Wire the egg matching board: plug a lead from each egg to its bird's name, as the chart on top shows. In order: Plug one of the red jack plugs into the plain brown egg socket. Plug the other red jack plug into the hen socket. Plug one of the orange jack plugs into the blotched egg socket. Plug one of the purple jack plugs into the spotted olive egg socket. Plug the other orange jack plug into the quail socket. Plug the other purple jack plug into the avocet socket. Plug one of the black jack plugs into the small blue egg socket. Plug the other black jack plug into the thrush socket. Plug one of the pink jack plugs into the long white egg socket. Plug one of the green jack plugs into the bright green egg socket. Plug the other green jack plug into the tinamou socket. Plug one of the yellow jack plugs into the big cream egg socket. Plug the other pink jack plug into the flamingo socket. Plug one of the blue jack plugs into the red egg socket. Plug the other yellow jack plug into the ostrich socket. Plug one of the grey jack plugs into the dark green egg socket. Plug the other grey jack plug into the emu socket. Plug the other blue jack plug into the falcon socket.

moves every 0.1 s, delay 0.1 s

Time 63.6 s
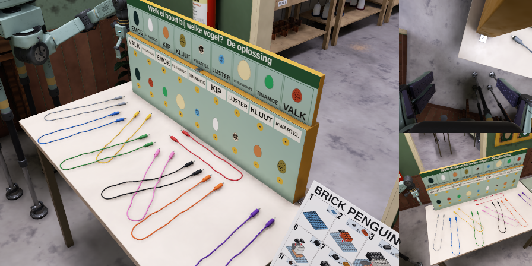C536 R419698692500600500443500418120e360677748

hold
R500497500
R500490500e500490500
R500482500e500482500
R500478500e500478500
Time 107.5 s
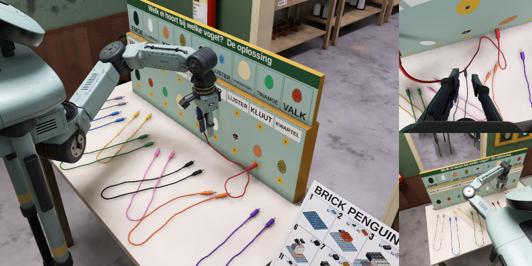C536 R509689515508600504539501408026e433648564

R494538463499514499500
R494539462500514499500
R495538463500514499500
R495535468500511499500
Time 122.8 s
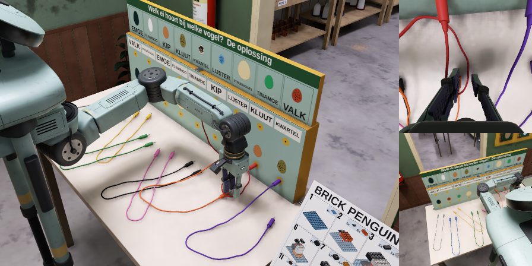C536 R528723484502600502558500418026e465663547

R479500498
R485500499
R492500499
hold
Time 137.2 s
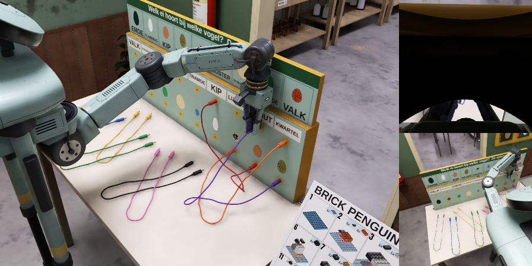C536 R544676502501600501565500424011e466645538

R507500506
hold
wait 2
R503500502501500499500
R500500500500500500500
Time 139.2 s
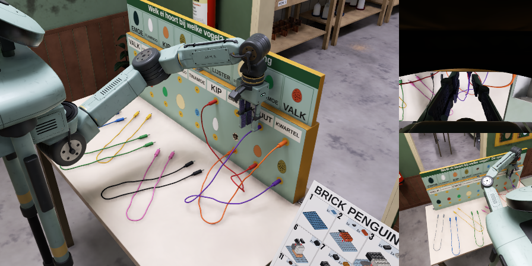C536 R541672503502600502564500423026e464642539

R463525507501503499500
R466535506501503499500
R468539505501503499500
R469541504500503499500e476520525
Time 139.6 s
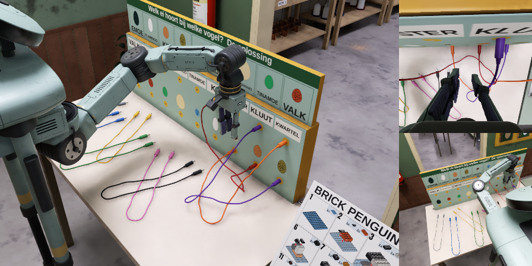C536 R527681506504600504561500421026e453646552

R470541504500503499500e475519523
R470540505501503499500e475519521
R469538505501503499500e475519519
R468538505501503499500e473519518
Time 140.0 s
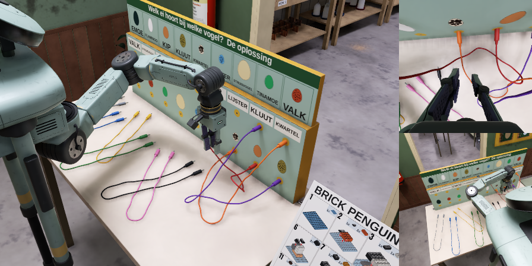C536 R513700508507600505557500418026e442654562

R468537506501502499500
R472534505501502499500
R478531504
R486525502500501500500
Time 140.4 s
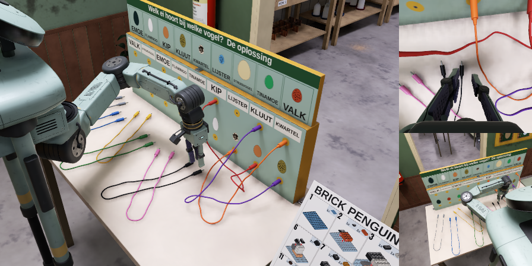C536 R500715510510599506554500416026e431662569

R494516501
R498509501
hold
R500500500
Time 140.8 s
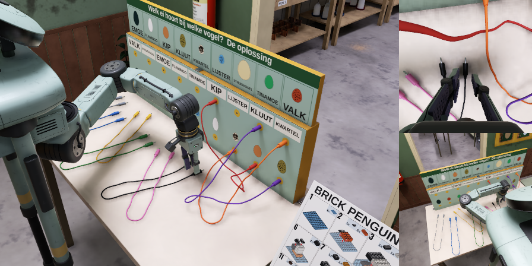C536 R497721511510599506554500416026e428667571

hold
R500501500
R500506500
R500512499
R499513499e499504501
R500510500500501500500e500502500
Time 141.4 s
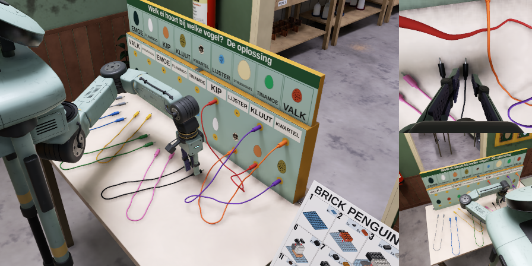C536 R497724511510599506554500416026e428668571

R500507501e500502500
R500505500500500500474e499502501
hold
R500501500
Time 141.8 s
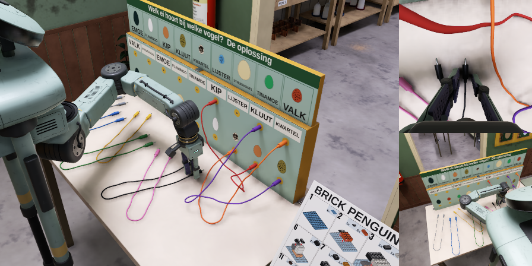C536 R497727511510599506554500416026e428669571

hold
hold
hold
R499494502
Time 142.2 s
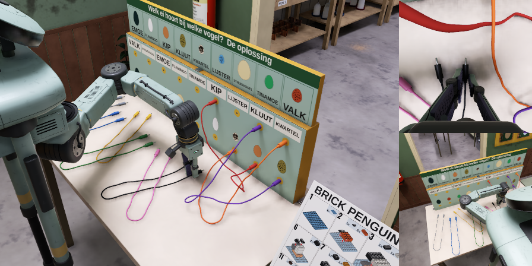C536 R497727511510599506554500416012e428669571

R498487506
R495482515500499500500
R492481526500497500500
R488482536499496500500
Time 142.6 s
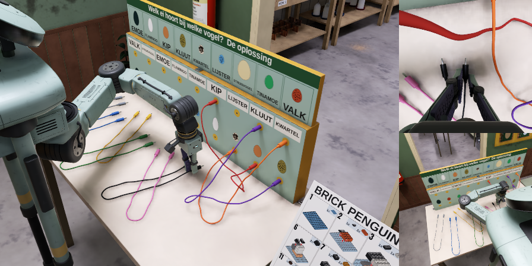C536 R496723513510599506554500416012e425668572

R486486543500496500500e460496507
R485490547500496501500e460496505
R487492548500496501500
R490494548500496500500
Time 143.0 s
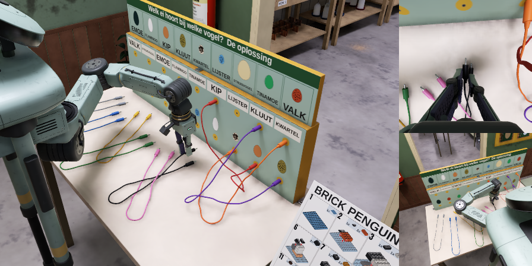C536 R491717530509599506559499419012e409666575

R493496547501496500500
R498497544501496500500
R503497538501497500500
R506498527e497498500
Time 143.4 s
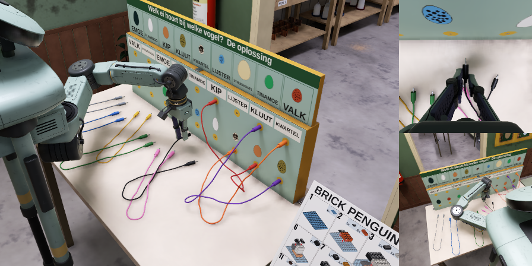C536 R488715548509599506563499422012e398668575

R507499517e501497500
R505500508e502498500
hold
hold
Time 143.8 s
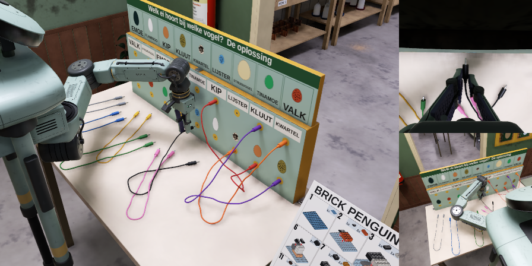C536 R490714558509599507564500423012e398668575

hold
R502500502
R505499504500499500500
R506500505
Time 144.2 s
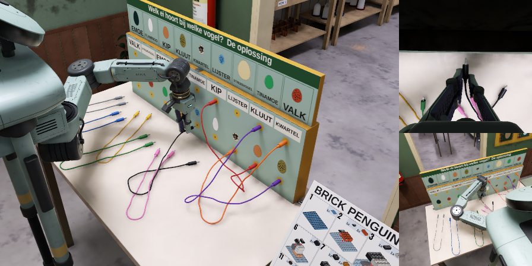C536 R490714559509599507564500423012e398668575

R506500504501500499500
R504500503502500497500
R504499503503500496500
R505499504503500496500
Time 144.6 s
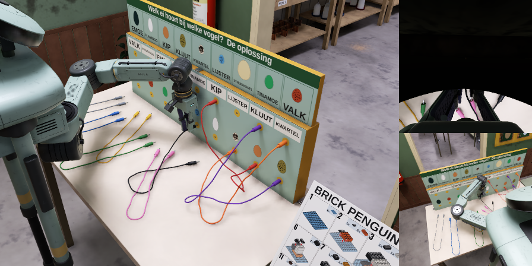C536 R492714560509599508565500424012e399668575

R507499505503500497500
R508499506
R508499506502500498500
R509499507502500497500
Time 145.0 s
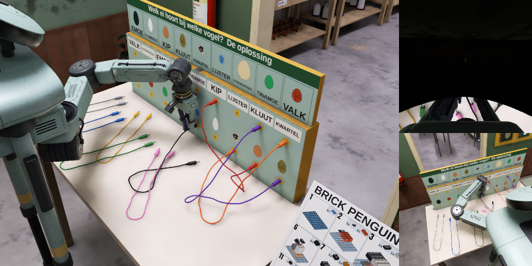C536 R493714561512599511565500424012e400668575

hold
R506499505
hold
hold
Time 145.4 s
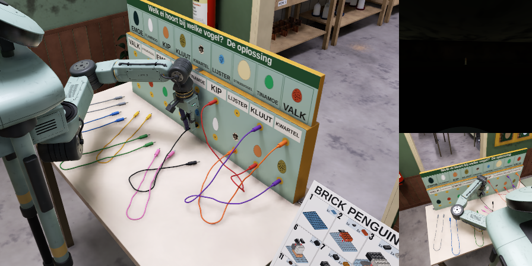C536 R494714562512599511565500424012e400668575

hold
R503500501501500498500
R499500499500500499500
R499500498500500500500
R499500498500500500514
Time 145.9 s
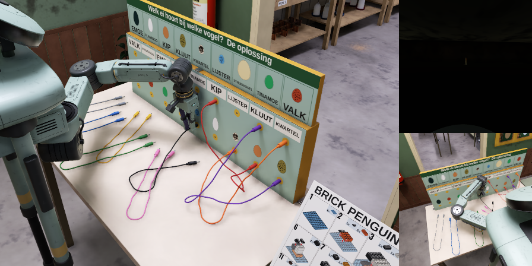C536 R494714562513599511565500424012e400668575

hold
hold
hold
hold
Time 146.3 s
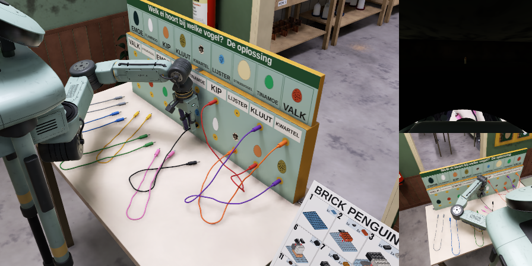C536 R494714562513599511565500424018e400669575

hold
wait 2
R499493498e500492499
R498486493499501501500
R497484482499506502500
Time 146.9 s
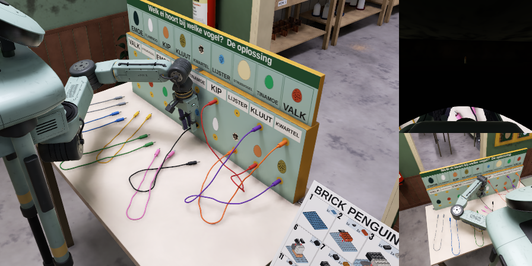C536 R494713561513599511565500424026e399667575

R497489470498510503500
R496498460497514504500
R494507454496517505500
R496514453497518505500e517504500
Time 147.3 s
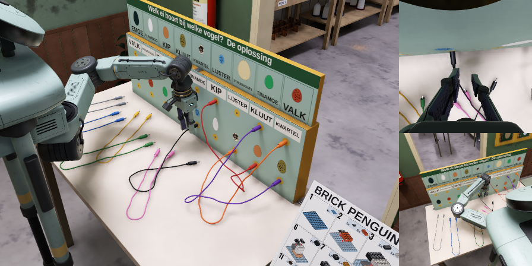C536 R493709550510599507555500416026e403665575

R499517454497518505500e523505499
R502519460497515505500e526506498
R503520467498512504500
R503519478499507503500
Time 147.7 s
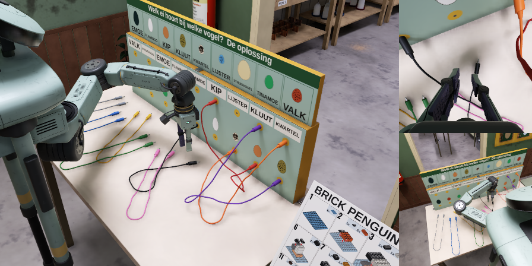C536 R492714533505600502534500406026e412667574

R502515489
R501508496
hold
R500500500
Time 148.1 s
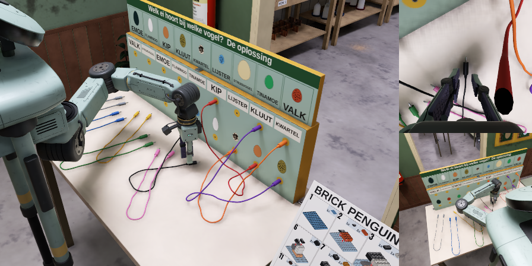C536 R493722525501600501526500403026e417670574

hold
hold
hold
hold
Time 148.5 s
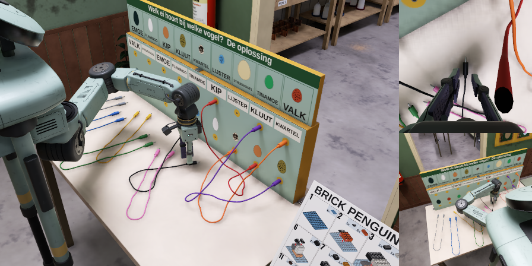C536 R493722525501600500526500404026e417670574

R500506500500501500500
R500512500
R500514500500501500500
R500511500
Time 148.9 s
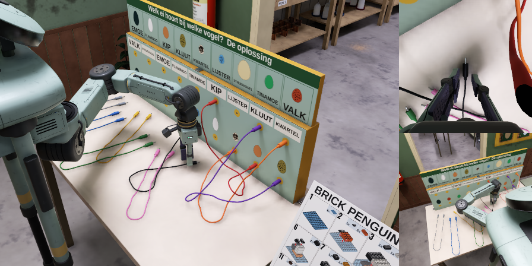C536 R493725525501600500525500403026e417672574

R500507500
R500504500500500500474
R500502500
R500502500
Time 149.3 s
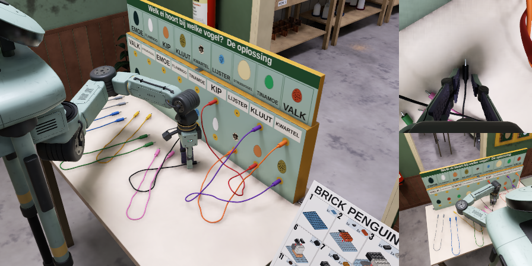C536 R493728525501600500525500403023e417674574

hold
hold
hold
R500493498
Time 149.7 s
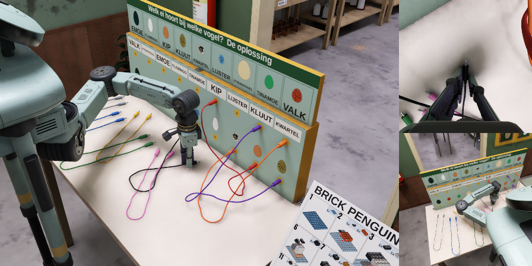C536 R493728525501600501525500403011e417674574

R500484497
R500473492500497500500e503483499
R501465488500494500500e509477496
R503458482500491500500e514474494
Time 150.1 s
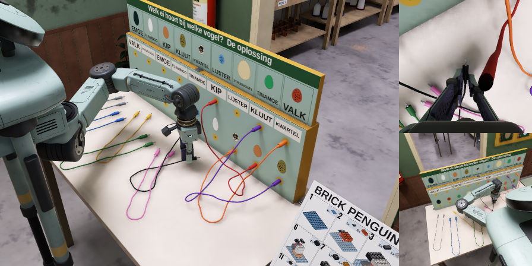C536 R493720523502600500528500404011e417670574

R506455479500489500500e518472492
R512454479500488500500e523469488
R519456483499488500500e526470485
R528457489499488500500
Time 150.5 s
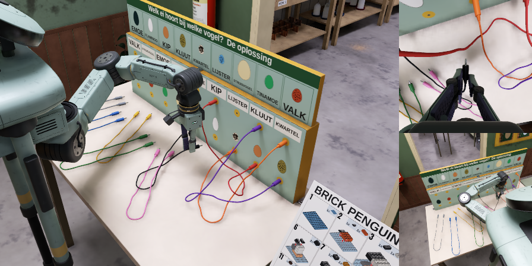C536 R496701514502600501543500410011e425658570

R534460495500488500500
R537463502500488500500
R537466507500489500500
R535471511500491500500e521482482
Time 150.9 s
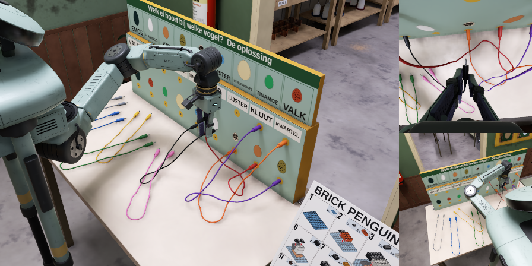C536 R509686513501600500556500417011e436648563

R531478512501493499500
R524487512
R516495510
R508500507
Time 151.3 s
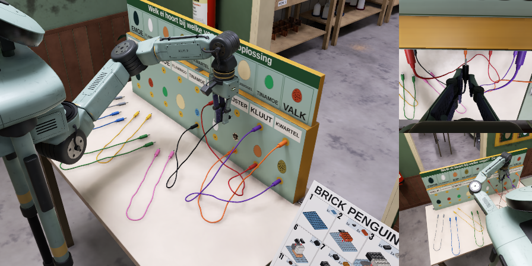C536 R522676518501600501564500424011e444642556

R503500503500500500500
hold
hold
R502501501
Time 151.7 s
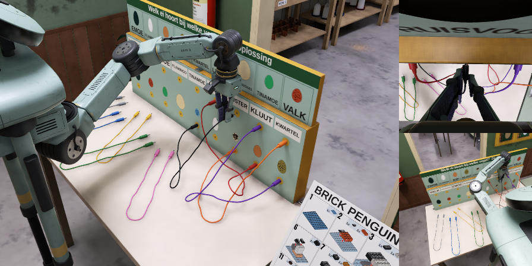C536 R524676519501600501564500424011e446643556

R504501503501499500500
R506500504
R506499504
R504500504
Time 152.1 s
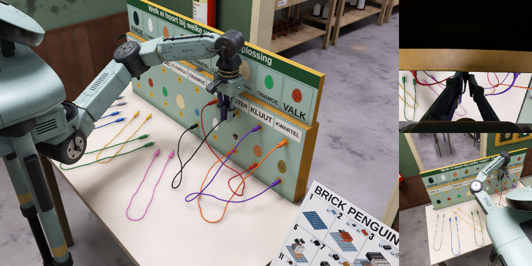C536 R526676520501600501565500424011e447643555

R504500504
R505500505500500499500
R506500505
R507500505501500498500
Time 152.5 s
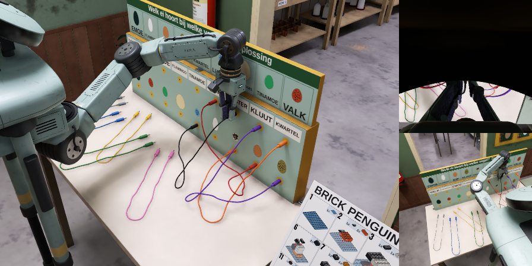C536 R527676522501600501565500424011e447643555

R508500506502500498500
R507500506
R506500505
hold
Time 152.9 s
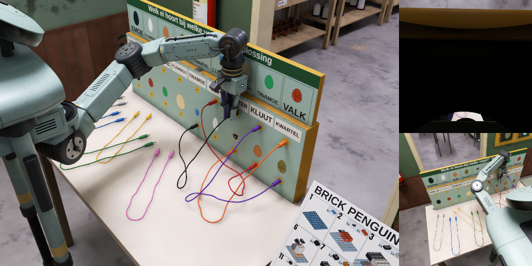C536 R528676522501600502565501424011e448643554

hold
R502501501501500499500
R499500499500500500500e497496500
R498500498
R498501499500500500515
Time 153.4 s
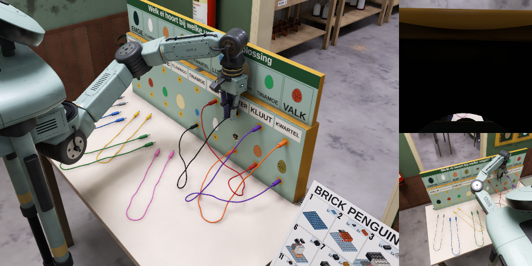C536 R528676522501600502565501424011e448643554

hold
R499500499
hold
hold
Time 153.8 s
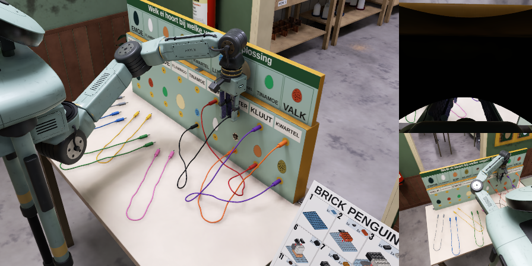C536 R528676522501600502565501424026e448642554

hold
R498493500
R493487500500499500500
R480487499500497500500
R466495499501495500500
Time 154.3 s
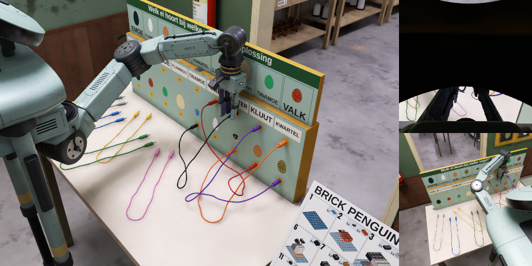C536 R526673522501600502565501424026e447641554

R457507498501492499500e463498519
R453519498501489499500e458502521
R454529498501487499500e459507520
R458535500501487499500e462510518
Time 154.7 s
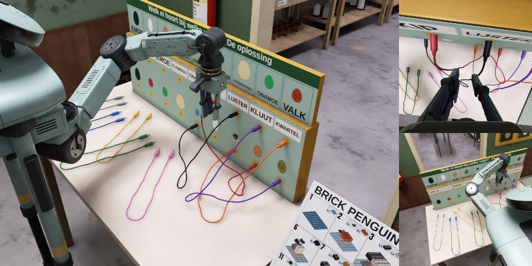C536 R510675521502600504573501432026e433641561

R462539503501487499500
R463542507501487499500
R466542512501487500500
R469541515501487500500
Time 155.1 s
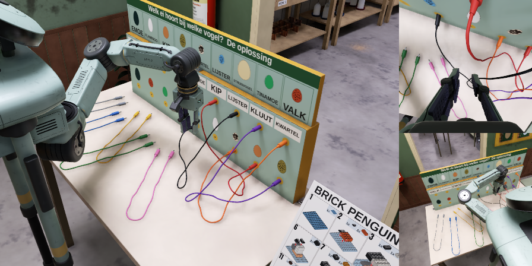C536 R493691522504600507585500447026e417646568

R469542518502487500500e464514508
R471541519502488499500e464514506
R477538517501490499500e471514504
R483535514501493500500
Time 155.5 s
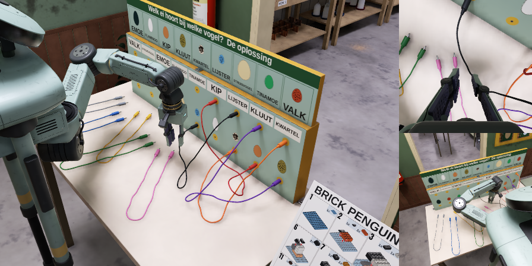C536 R481709530504599510593500463026e402652572

R489528509
R495518505
R498509502500500500500
hold
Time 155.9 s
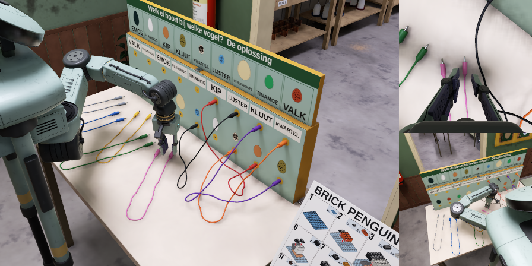C536 R476721534503599511595500469026e396658573

R500500500
hold
R501501500
R500506500
R500511501500501500500
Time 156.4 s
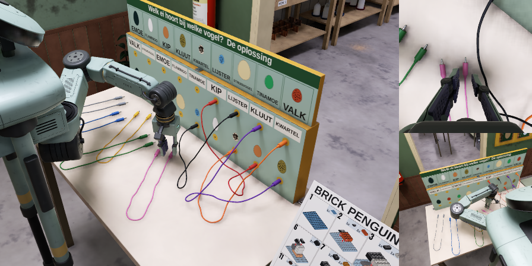C536 R475722534503599511595500469026e396658574

R500512501
R500511500
R500507500
R500505500500500500474
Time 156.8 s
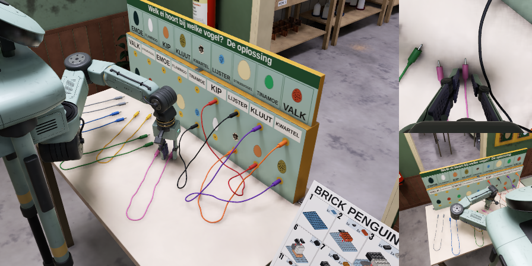C536 R475727534503599511595500469026e396661574

hold
R500501500
hold
hold
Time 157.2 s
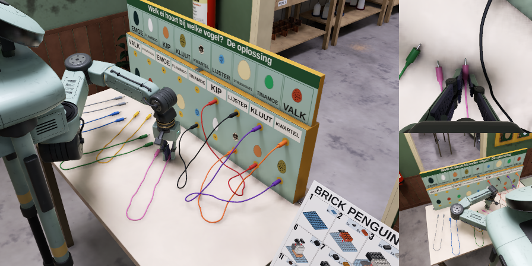C536 R475727534503599511595500469013e396662574

hold
R500493500
R499485501500501499500
R497476503499504497500
